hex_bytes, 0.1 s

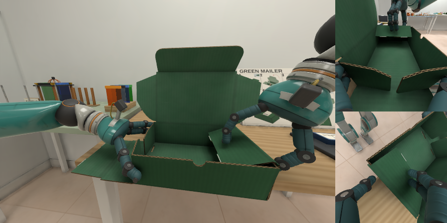R 170 142 201, -43 90 6, -67 -37 65, 70, tips 0 -42 145, 12 44 147, -12 45 146. L -33 168 261, 93 36 -10, -12 4 -99, 126, tips 0 100 127, 12 -90 135, -12 -87 138. Base. Head 7 16. Camera 987, 0 27 96, 100 0 0

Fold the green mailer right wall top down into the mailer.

7EF7FD80C86F7877D374180080080080080080080080080080080080080080080000080080080080080080080080C806800800800800800
